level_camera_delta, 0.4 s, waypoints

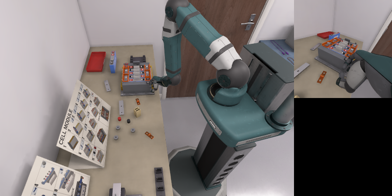R 14 824 828, -47 88 -6, -14 0 99, 5, tips 18 33 107, 18 61 108, 6 44 74. Base. Camera 936, -1 74 67, 100 1 0

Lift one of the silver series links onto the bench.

R500484661500518497499t500500500i500500500m500500500 B500500500
